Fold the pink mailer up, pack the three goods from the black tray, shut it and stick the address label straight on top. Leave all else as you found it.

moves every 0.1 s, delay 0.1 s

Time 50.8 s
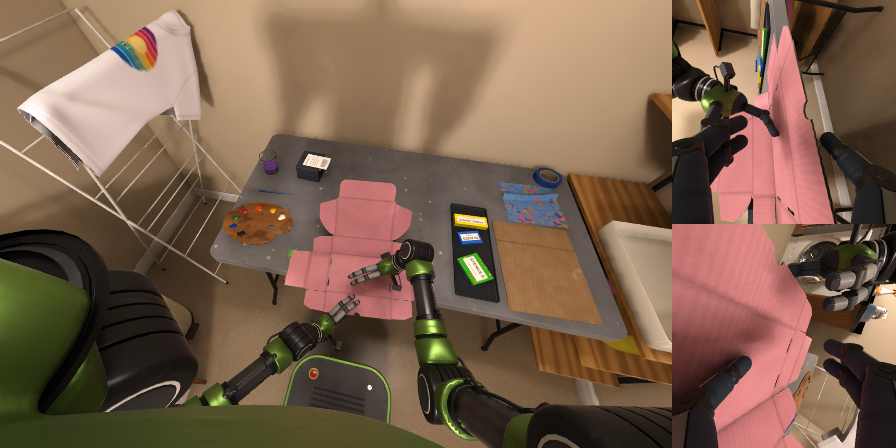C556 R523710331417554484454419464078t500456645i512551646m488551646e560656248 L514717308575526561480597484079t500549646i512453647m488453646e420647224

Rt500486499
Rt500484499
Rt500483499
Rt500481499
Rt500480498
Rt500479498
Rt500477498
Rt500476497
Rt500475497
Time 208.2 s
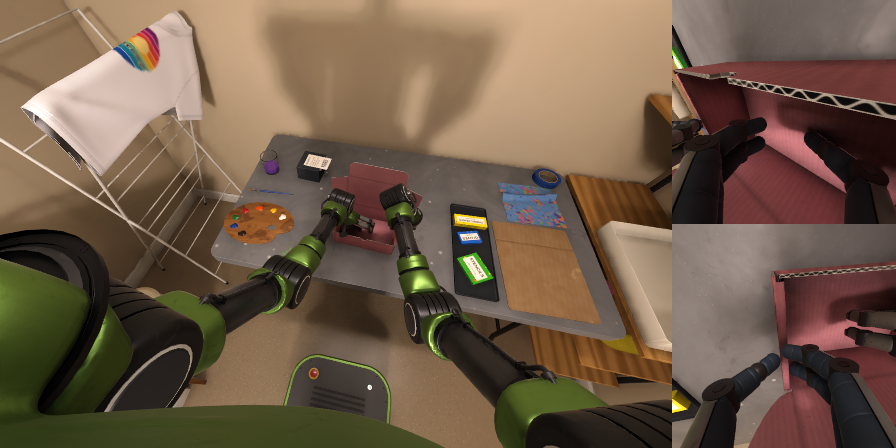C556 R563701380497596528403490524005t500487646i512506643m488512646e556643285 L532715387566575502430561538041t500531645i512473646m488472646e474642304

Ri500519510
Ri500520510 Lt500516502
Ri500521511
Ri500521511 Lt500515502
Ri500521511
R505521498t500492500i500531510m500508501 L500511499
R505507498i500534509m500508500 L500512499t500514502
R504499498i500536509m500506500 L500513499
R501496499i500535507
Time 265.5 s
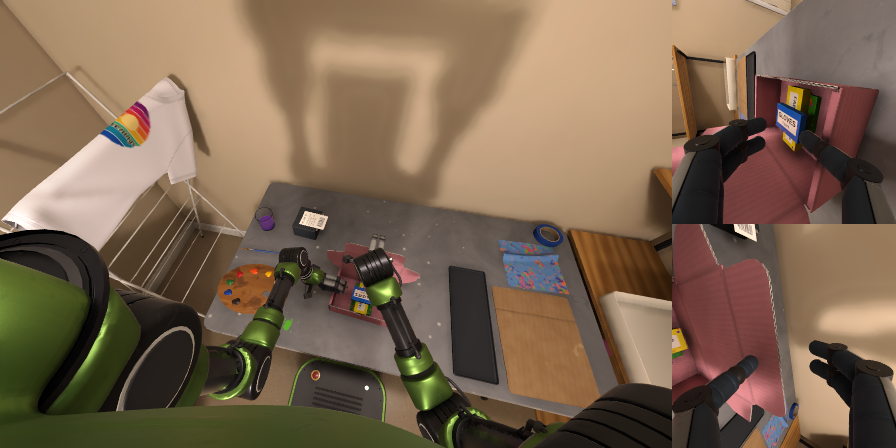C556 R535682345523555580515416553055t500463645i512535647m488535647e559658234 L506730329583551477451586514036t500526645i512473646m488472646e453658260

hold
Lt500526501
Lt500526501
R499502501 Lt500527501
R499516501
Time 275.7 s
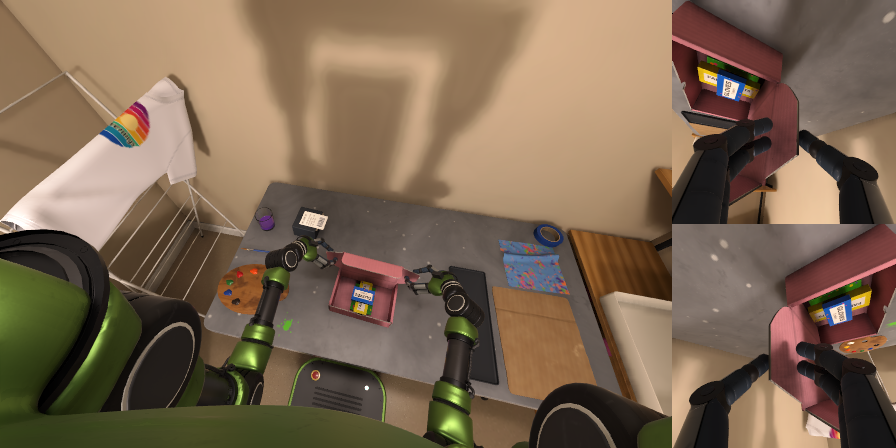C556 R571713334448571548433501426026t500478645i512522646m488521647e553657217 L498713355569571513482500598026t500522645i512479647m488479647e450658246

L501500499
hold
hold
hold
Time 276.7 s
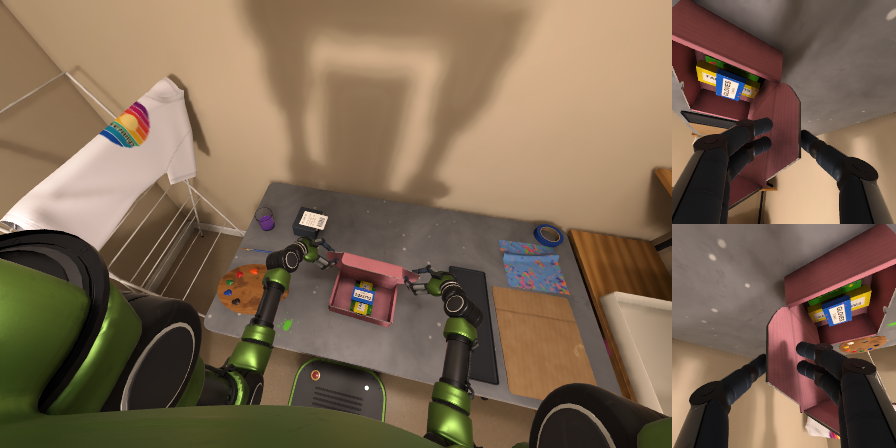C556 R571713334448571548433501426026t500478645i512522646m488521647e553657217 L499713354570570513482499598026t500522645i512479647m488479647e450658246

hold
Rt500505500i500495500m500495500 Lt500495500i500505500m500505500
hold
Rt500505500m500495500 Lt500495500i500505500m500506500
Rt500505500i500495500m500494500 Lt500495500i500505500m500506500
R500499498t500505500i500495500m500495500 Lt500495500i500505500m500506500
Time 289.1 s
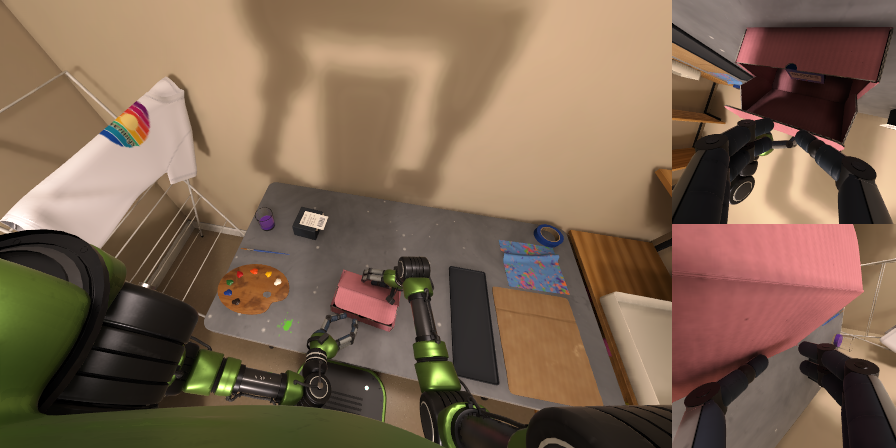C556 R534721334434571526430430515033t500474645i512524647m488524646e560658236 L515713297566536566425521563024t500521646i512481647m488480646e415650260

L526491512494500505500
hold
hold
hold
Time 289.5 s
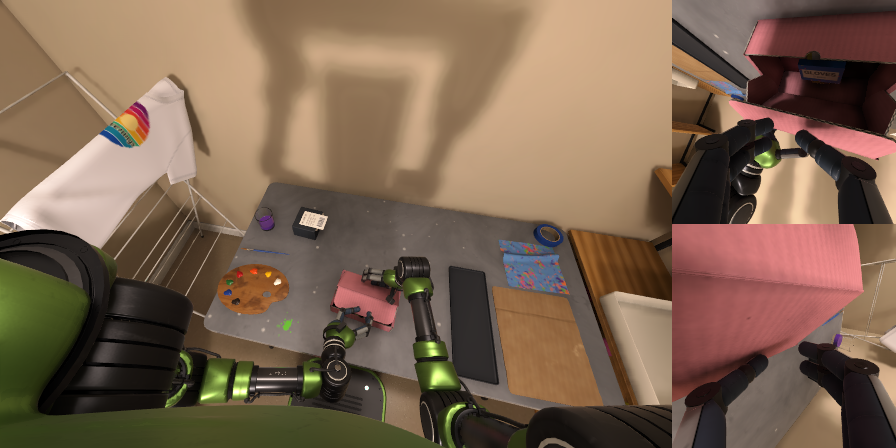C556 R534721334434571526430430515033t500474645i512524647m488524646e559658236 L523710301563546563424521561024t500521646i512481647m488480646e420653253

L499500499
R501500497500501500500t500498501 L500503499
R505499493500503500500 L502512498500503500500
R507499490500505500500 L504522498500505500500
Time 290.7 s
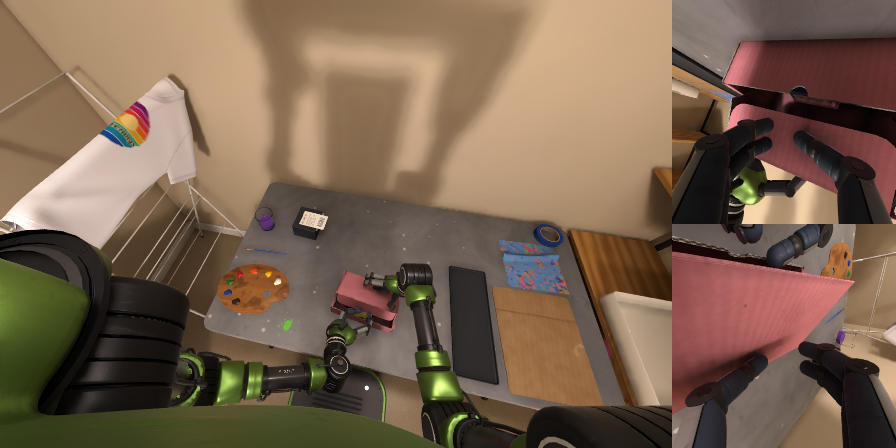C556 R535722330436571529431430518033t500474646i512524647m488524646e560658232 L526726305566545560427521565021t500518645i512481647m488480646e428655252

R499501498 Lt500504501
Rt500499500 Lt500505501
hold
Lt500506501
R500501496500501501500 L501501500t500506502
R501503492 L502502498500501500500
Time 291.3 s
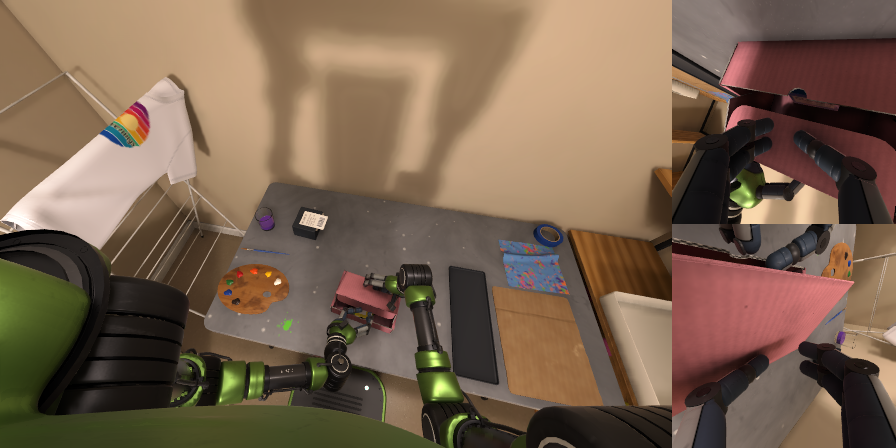C556 R535722330436571529431430518032t500475645i512524647m488524646e560658232 L526727305566545560427521565022t500519644i512481647m488480646e428655251

R501505490500501500500t500498501 L502504497
R500506491t500497501 L501504496
R499506492t500495501 L500504495t500504501
R499507492 L499504495t500503501
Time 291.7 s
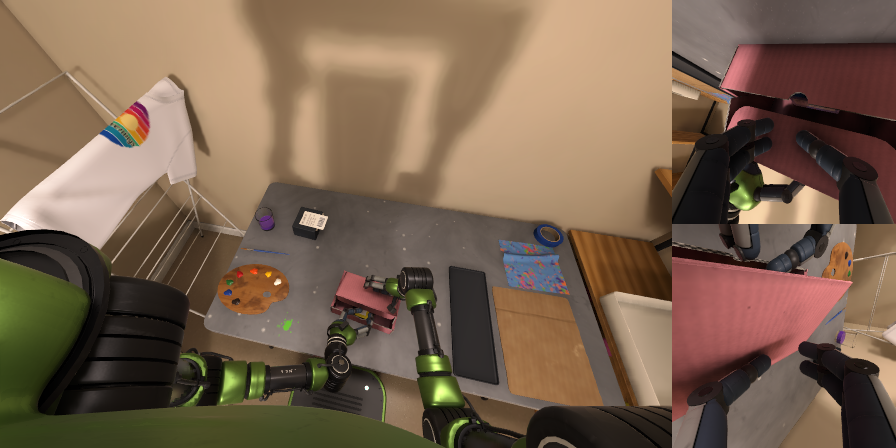C556 R536723328436571530431430518030t500477645i512524647m488524646e560658229 L527728305566546559427521565025t500522646i512481647m488480646e429655251

R498508493t500493502 L498504494
R498508494 L498504493
Rt500491502 L499502494t500501500
Rt500490503
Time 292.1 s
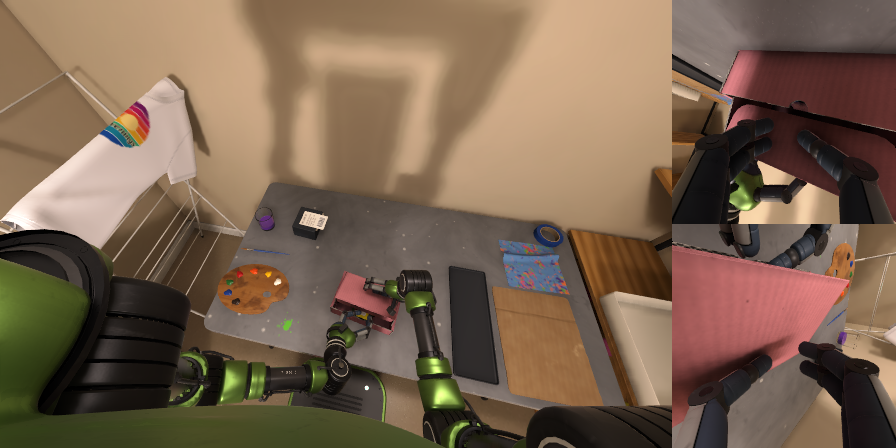C556 R536725327436571530431430518029t500479644i512524647m488524646e560658228 L526730303566546559427521565026t500524646i512481647m488480646e429655252

R499504496t500489503 L500499499t500499500
Rt500488503
Lt500499500
Rt500488502
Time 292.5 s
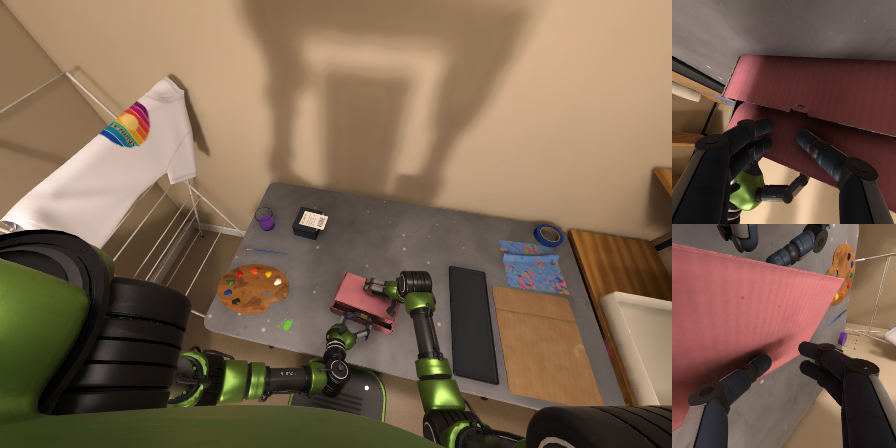C556 R535725327436571530431430518029t500478645i512524647m488524646e560658228 L526731302566546559427521565025t500522646i512481647m488480646e429655253

Rt500487502
L501498499
R499504495499502500500t500486502 L500497495t500499500
R499505493 L498496491
R499507493499502500500t500486502 L495492485
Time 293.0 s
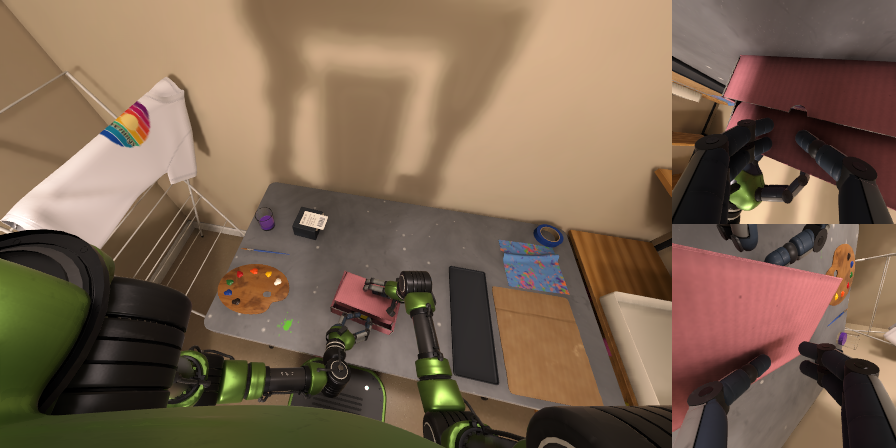C556 R535725327436571530431430518031t500477645i512524647m488524646e560658228 L526731302566546559427521565024t500521646i512481647m488480646e429655253

R499509493t500487502 L491486482t500501500
R499511493 L481477482
R499511495 L476473486
R499513496t500494501 L480480492
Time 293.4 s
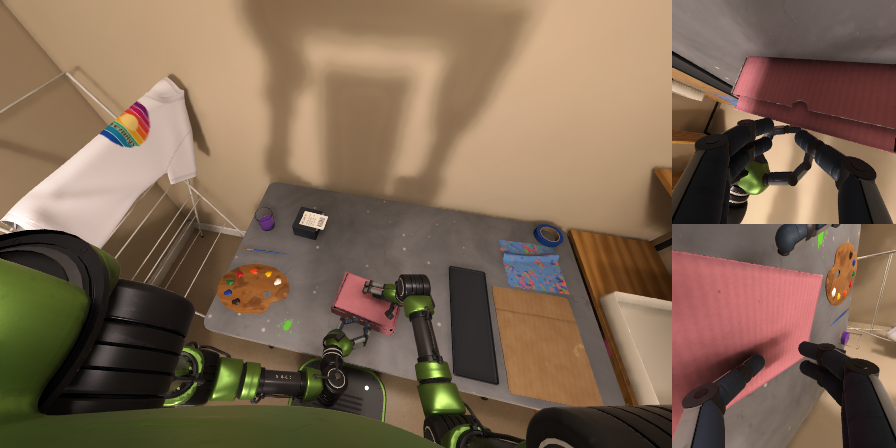C556 R535727325436571531432430520037t500470646i512524647m488524646e560658227 L523727296566546560427521565023t500521645i512481647m488480646e425654256

R499514496t500495501 L490489497
R500514497t500497501
R499514498500500501500t500496501
R498513498t500494502
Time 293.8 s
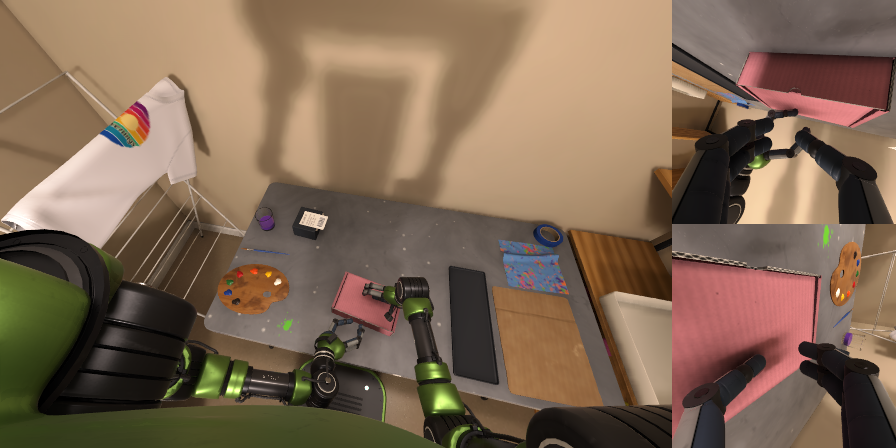C556 R535731324437571531431430520034t500473646i512524647m488524646e560658227 L518722295566546559427521565024t500521645i512481647m488480646e418652258

R497508499
R496499499
R496489499t500486503
R496477499
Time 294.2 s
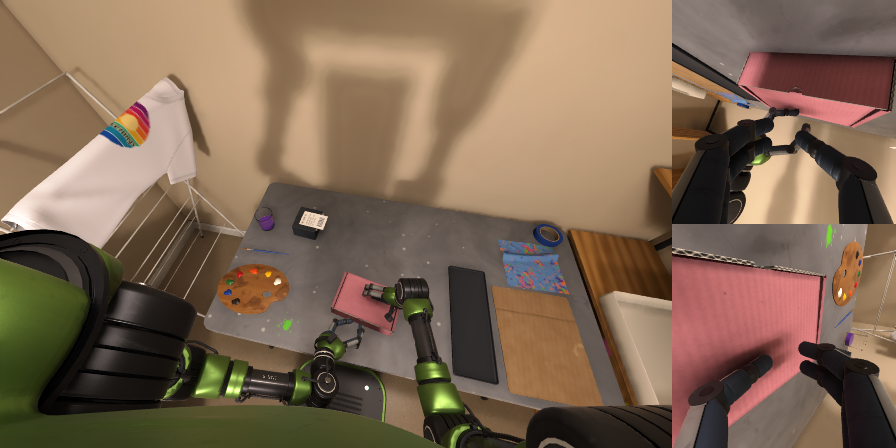C556 R535732324437571531431430520029t500478645i512524647m488524646e559658227 L518722295566545559427521565024t500521645i512481647m488480646e418652258

R498472499t500490502
R500477499t500501500
R501488499t500507499
Rt500508498
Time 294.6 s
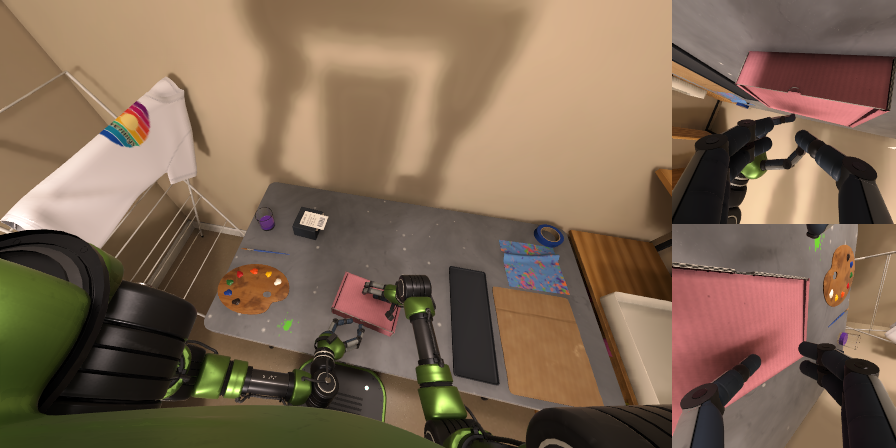C556 R535725323436571531432430520041t500466647i512524647m488524646e560658224 L518722294566545559427521565024t500521645i512481647m488480646e418652257

hold
hold
hold
Rt500501500
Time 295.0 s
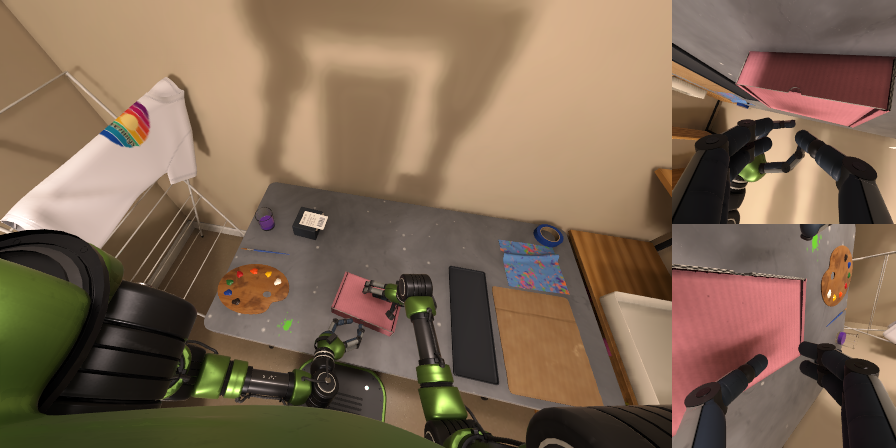C556 R535723324436570531432430520034t500473646i512524647m488524646e560658225 L518722295566545559427521565024t500521645i512481647m488480646e418652258

R500497506501500501500t500495500i500506500m500506500 L503496502497499499500t500495500i500505500m500504500
R502490527502501505500 L512484510487495496500
R504483549504502510500 L521471521477491493500m500504500
R506479564505503513500 L528460530471488491500t500497499i500503499
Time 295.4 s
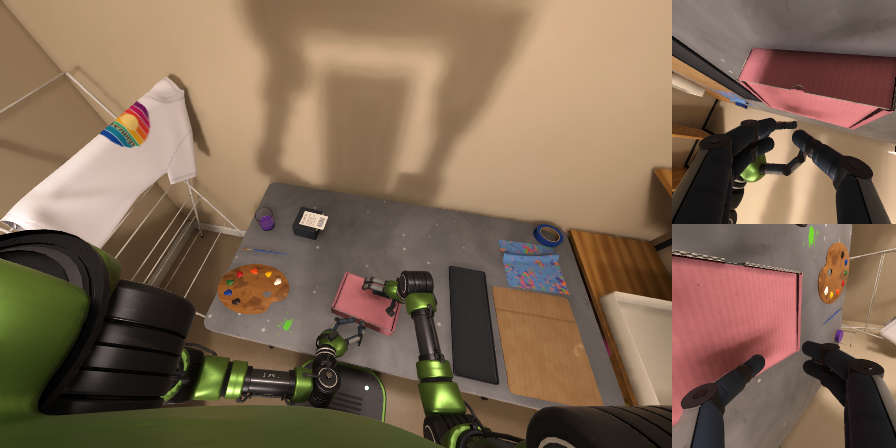C556 R535722329434568532434427519042t500470646i512529647m488529646e560658227 L520719297566549558426528561016t500517645i512484647m488483646e418652256

R507477569506503514500 L531456535469487491500t500499500i500501500m500500501
R508476570507503514500 L532455536468487491500t500496499i500503499m500502499
R507476569507503513500 L531456537467487491500t500500501i500499500m500501500
R507475568506504513500 L529458537467489491500i500499500
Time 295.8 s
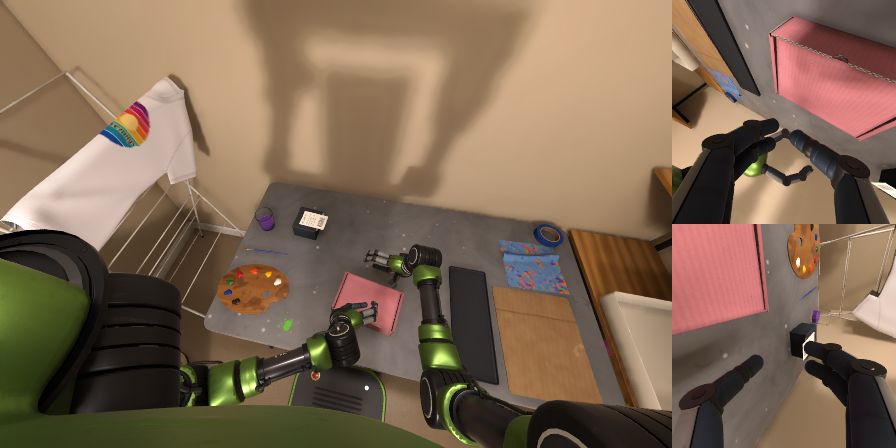C556 R537714352425554539448416516044t500469646i512530647m488530646e561657245 L530705308563562547423554534012t500514645i512487646m488485646e426654245

R506475568506504513500 L527459537466490491500
R506474568506504513500 L525459536466491491500t500501500
R506474568506504512500 L522462532469493492500
R506472568506505512500 L514474521480496494500
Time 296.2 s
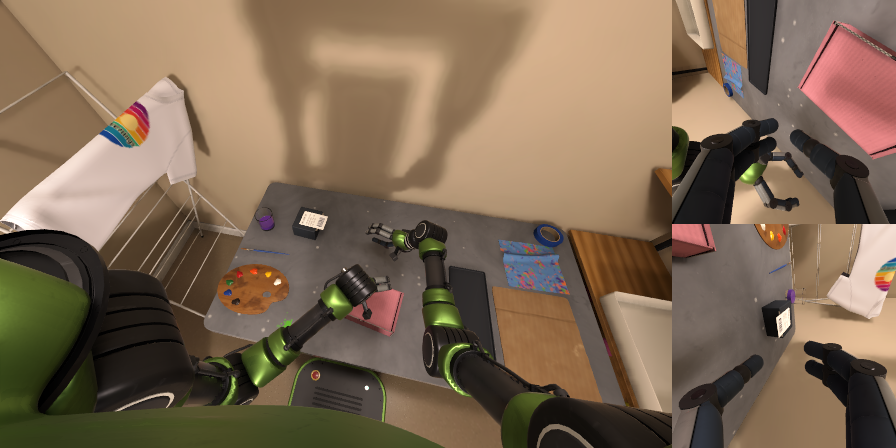C556 R538705376420539545462408511044t500469646i512530647m488530646e564651266 L539692320565570529427568499013t500515646i512485646m488485646e446658250

R505474560505505510500 L506487510490498497500
R502481539503503507500
hold
hold
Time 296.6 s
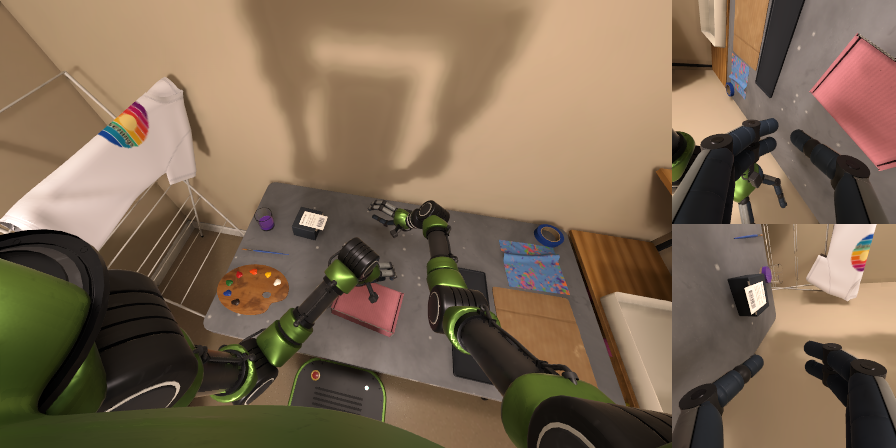C556 R540697394418527550473404508044t500469646i512530647m488530646e567641284 L541687323567571521430570488014t500516646i512485646m488485646e455658256

hold
R500499499
hold
hold
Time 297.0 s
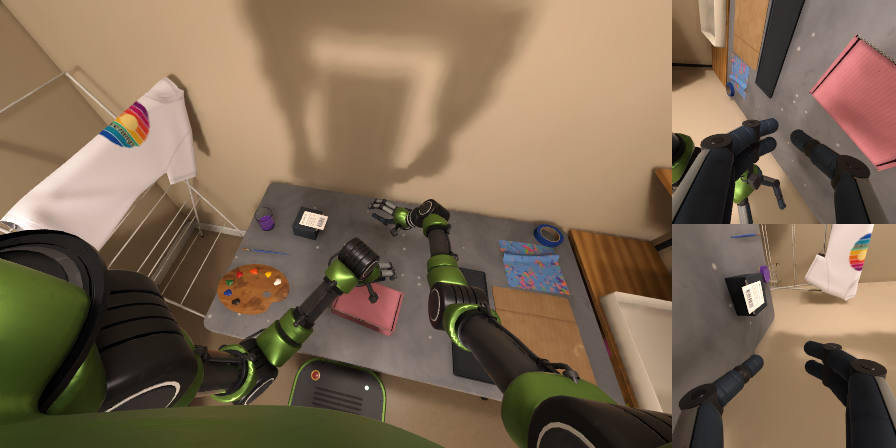C556 R540697395418527551474404508044t500469646i512530647m488530646e568640286 L541687324567571521430570488014t500516646i512485646m488485646e455658257

hold
R499499499
hold
hold
hold
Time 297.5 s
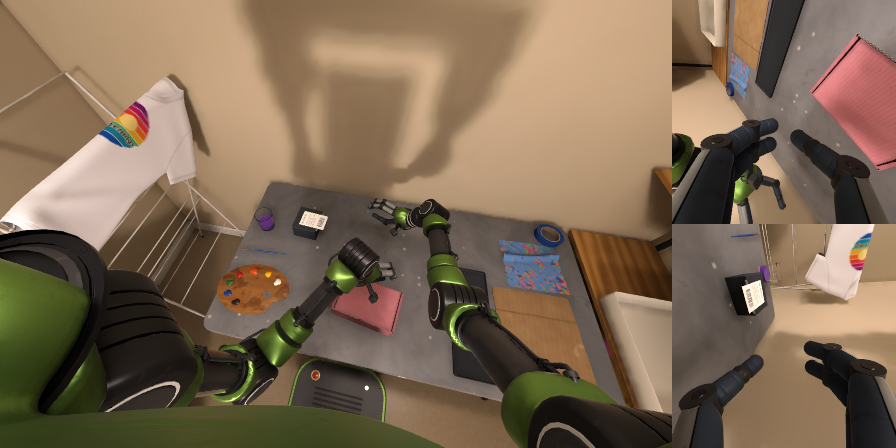C556 R540697395418527551474404508044t500469646i512530647m488530646e568639286 L541687324567571521430570488014t500516646i512485646m488485646e455658257

hold
B500506500
B500518500
B500533499
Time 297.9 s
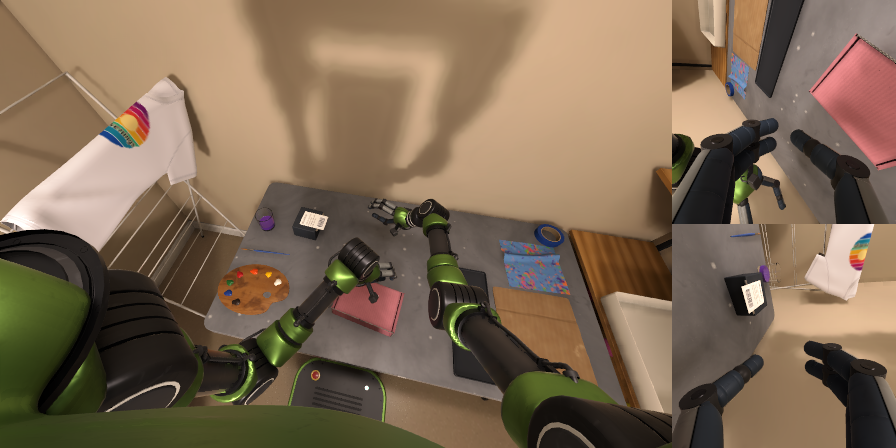C556 R539697395418527551474404508044t500469646i512530647m488530646e567639286 L541687324567571521430570488014t500516646i512485646m488485646e454658257

R494499500 B500546499
L492499500 B501554499
B501555500
B500548500
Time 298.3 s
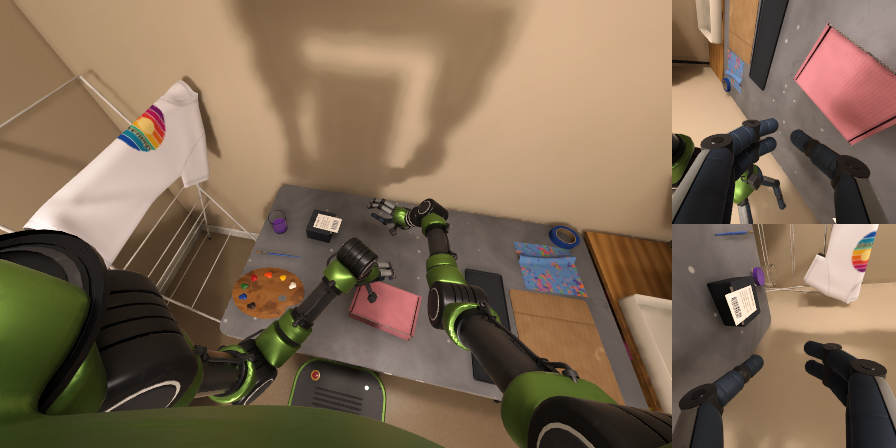C556 R539697395418527551473404508044t500469646i512530647m488530646e570639286 L540687324568571521430570488014t500516646i512485646m488485646e457658256

B500536500
B500521499
hold
hold
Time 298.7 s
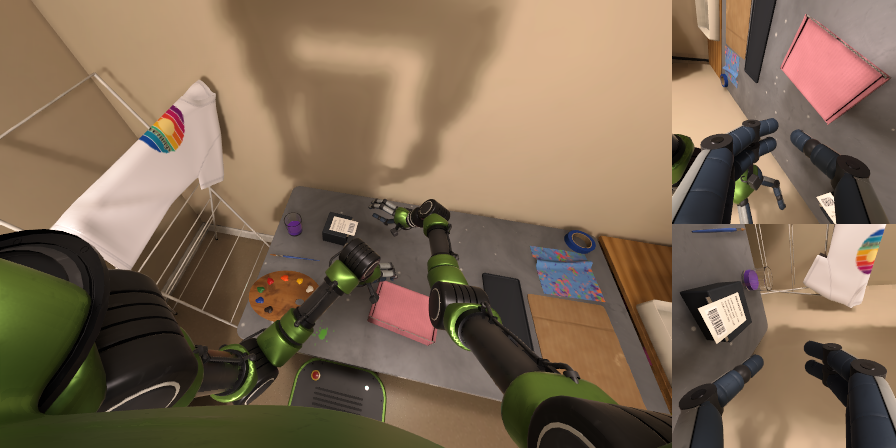C556 R542697394418527551473404508044t500469646i512530647m488530646e572639285 L543687323568570521430571488014t500516646i512485646m488485646e459658256

hold
hold
hold
hold
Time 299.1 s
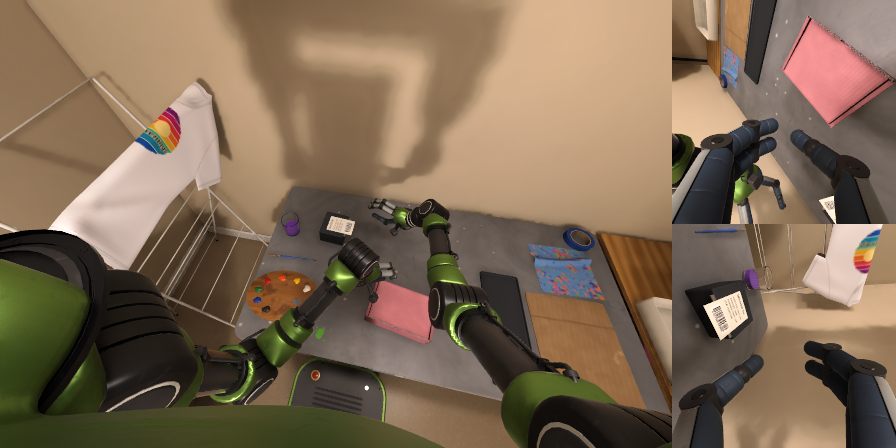C556 R539697395418527551474404508044t500469646i512530647m488530646e566639287 L541687324567571521430570488014t500516646i512485646m488485646e453658257

hold
hold
hold
hold
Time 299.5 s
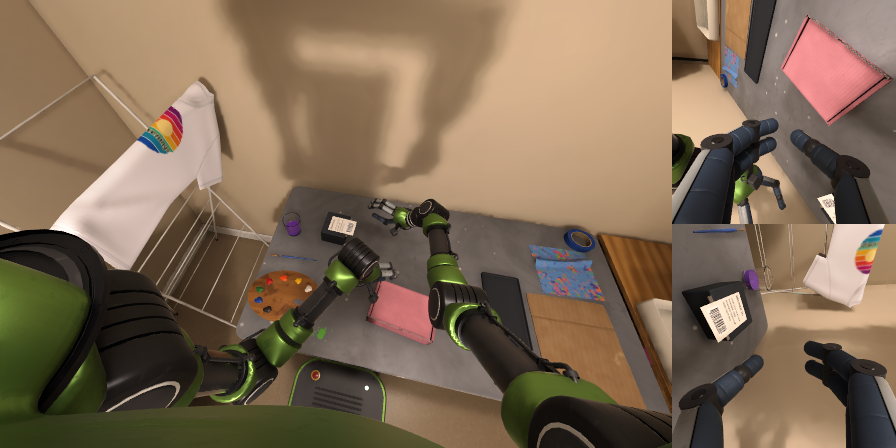C556 R540697395418527551473404508044t500469646i512530647m488530646e568639286 L541687324568571521430570488014t500516646i512485646m488485646e455658257

hold
hold
hold
R499502499e500502502 L499502499
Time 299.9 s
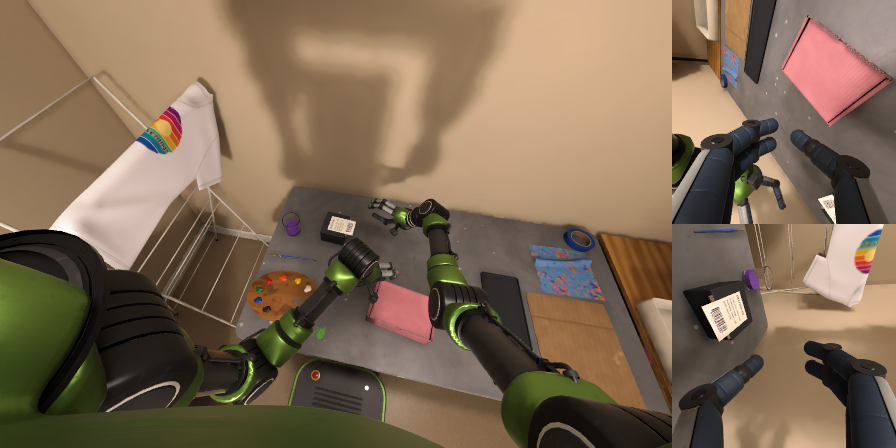C556 R540697395418527551474404508044t500469646i512530647m488530646e568639286 L541687324567571521430570488014t500516646i512485646m488485646e455658257

R499508499e500507502 L499508499e501509501
R500515499e500515502 L500516499e501516501
R500523499e500520502 L500523499e500522501
R500529499e501523504 L500530499e500525500
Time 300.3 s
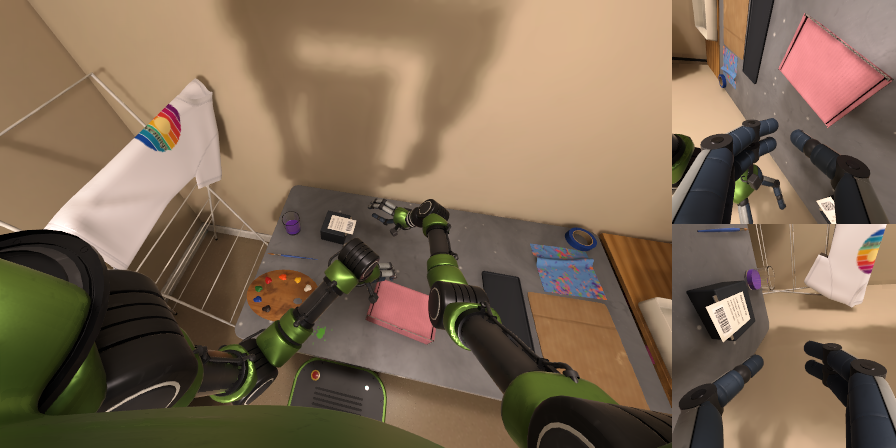C556 R540697395418527551474404508044t500469646i512530647m488530646e568638286 L541687324567571521430570488014t500516646i512485646m488485646e455657257

R500531499e501524504 L499531499e500527500
R499529499e501524503 L499530499e500527500
R499527499e500525503 L499527499e500527500
R499526499e500525502 L500526499e501527501
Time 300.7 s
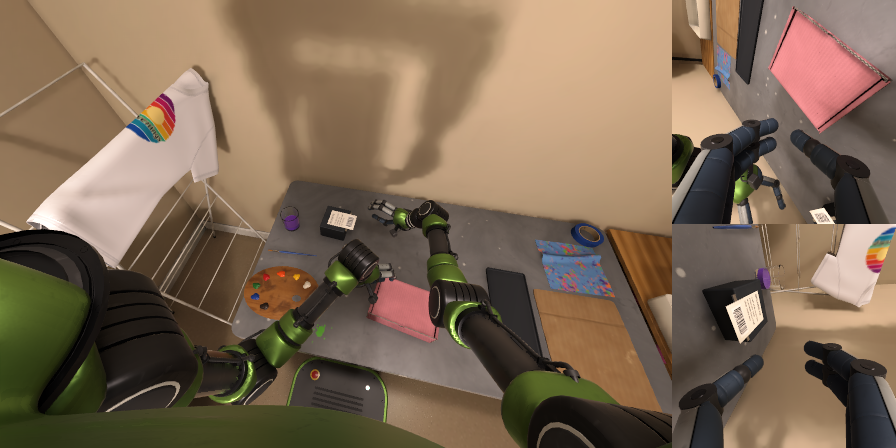C556 R540699395418527551474404508044t500469646i512530647m488530646e568638287 L541689324567571521430570488014t500516646i512485646m488485646e455657256

R500525499e500526502 L500526499e501527501
R500525499e500526501 L500526499e501527501
R500526499e500526501 L500526499e501527501
R499526499e500526502 L499526499e501527501
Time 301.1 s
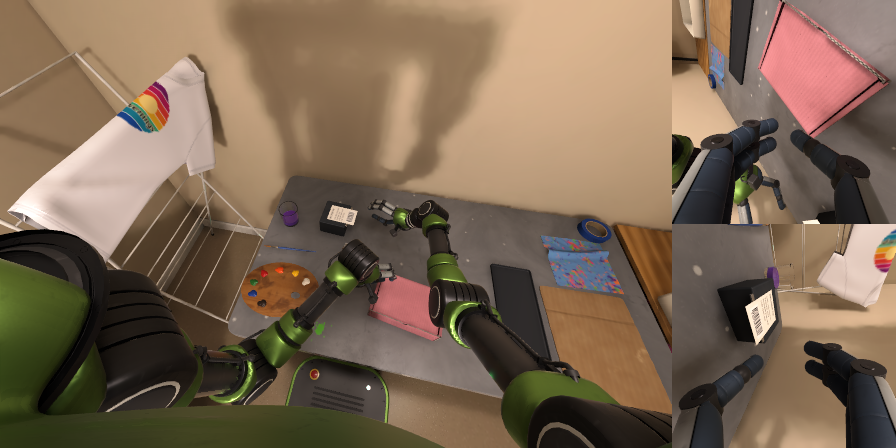C556 R540699395418527551474404508044t500469646i512530647m488530646e568638287 L541689324567571521430570488014t500516646i512485646m488485646e455657257

R499525499e500526501 L499526499e501527501
R499525499e500526501 L499526499e501527501
R500524498e500526501 L500525499e501527501
R500521498e500527500 L500521499e502526502
